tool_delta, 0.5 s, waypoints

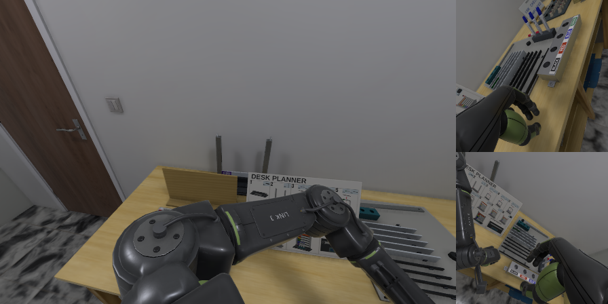R 505 253 -11, 0 100 0, 27 0 96, 36, tips 15 21 124, 24 72 125, 6 73 125, -10 40 66, -22 39 60. L 457 603 93, -1 100 1, -74 0 -67, 11, tips 15 -34 124, 24 -60 125, 6 -60 125, -10 -40 66, -22 -39 60. Base. Head 61 31. Camera 678, 0 52 85, 100 0 0

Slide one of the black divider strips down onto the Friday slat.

R499500500500500500499t500500500i500500500m500500500r500500500l500500500 L501499501500500500501t499500500i500500500m500501500r500500500l500499500 B596411615 E499500
